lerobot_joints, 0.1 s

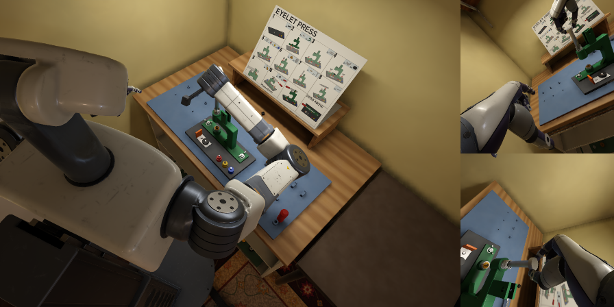R joints 58 20 -58 111 30 -87 11, 560 -8 279, 35 -24 -91, 65 76 5, 10, tips 15 29 124, 15 63 125, 7 45 63, -10 43 56, -22 42 51. L joints -30 52 21 138 50 -48 9, 420 300 221, 32 -12 -94, -88 32 -34, 71, tips 15 12 123, 15 -105 123, 6 -44 74, -10 -41 66, -22 -40 59. Torso joints 745. Base. Camera -52 -281 961, 49 16 -86, 39 -92 5
{"right_j1.pos": 57.6, "right_j2.pos": 20.2, "right_j3.pos": -58.1, "right_j4.pos": 111.3, "right_j5.pos": 29.9, "right_j6.pos": -86.9, "right_j7.pos": 11.0, "right_grip.pos": 10, "right_thumb_x.pos": 15.3, "right_thumb_y.pos": 29.5, "right_thumb_z.pos": 123.6, "right_index_x.pos": 15.5, "right_index_y.pos": 63.4, "right_index_z.pos": 124.8, "right_middle_x.pos": 6.9, "right_middle_y.pos": 44.8, "right_middle_z.pos": 62.6, "right_ring_x.pos": -10.1, "right_ring_y.pos": 43.1, "right_ring_z.pos": 55.8, "right_little_x.pos": -22.0, "right_little_y.pos": 41.7, "right_little_z.pos": 51.0, "left_j1.pos": -30.0, "left_j2.pos": 52.4, "left_j3.pos": 21.0, "left_j4.pos": 138.1, "left_j5.pos": 49.8, "left_j6.pos": -47.9, "left_j7.pos": 9.4, "left_grip.pos": 74, "left_thumb_x.pos": 14.8, "left_thumb_y.pos": 11.9, "left_thumb_z.pos": 122.7, "left_index_x.pos": 14.7, "left_index_y.pos": -105.2, "left_index_z.pos": 123.4, "left_middle_x.pos": 6.4, "left_middle_y.pos": -43.6, "left_middle_z.pos": 74.0, "left_ring_x.pos": -10.0, "left_ring_y.pos": -40.6, "left_ring_z.pos": 66.4, "left_little_x.pos": -21.6, "left_little_y.pos": -39.6, "left_little_z.pos": 59.2, "t1.pos": 744.5, "forward.pos": 0.0, "left.pos": 0.0, "turn_left.pos": 0.0}

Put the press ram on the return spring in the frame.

{"right_j1.pos": 57.2, "right_j2.pos": 20.3, "right_j3.pos": -58.3, "right_j4.pos": 111.2, "right_j5.pos": 29.5, "right_j6.pos": -86.5, "right_j7.pos": 11.0, "right_grip.pos": 0, "right_thumb_x.pos": 19.6, "right_thumb_y.pos": 64.5, "right_thumb_z.pos": 107.6, "right_index_x.pos": 22.2, "right_index_y.pos": 28.4, "right_index_z.pos": 106.8, "right_middle_x.pos": 6.9, "right_middle_y.pos": 44.8, "right_middle_z.pos": 62.5, "right_ring_x.pos": -10.2, "right_ring_y.pos": 43.3, "right_ring_z.pos": 55.5, "right_little_x.pos": -21.6, "right_little_y.pos": 41.7, "right_little_z.pos": 51.2, "left_j1.pos": -30.0, "left_j2.pos": 52.4, "left_j3.pos": 21.0, "left_j4.pos": 138.1, "left_j5.pos": 49.8, "left_j6.pos": -47.9, "left_j7.pos": 9.4, "left_grip.pos": 74, "left_thumb_x.pos": 14.8, "left_thumb_y.pos": 12.0, "left_thumb_z.pos": 122.6, "left_index_x.pos": 14.6, "left_index_y.pos": -105.2, "left_index_z.pos": 123.4, "left_middle_x.pos": 6.4, "left_middle_y.pos": -43.6, "left_middle_z.pos": 73.9, "left_ring_x.pos": -10.0, "left_ring_y.pos": -40.6, "left_ring_z.pos": 66.6, "left_little_x.pos": -21.5, "left_little_y.pos": -39.6, "left_little_z.pos": 59.2, "t1.pos": 744.6, "forward.pos": 0.0, "left.pos": 0.0, "turn_left.pos": 0.0}
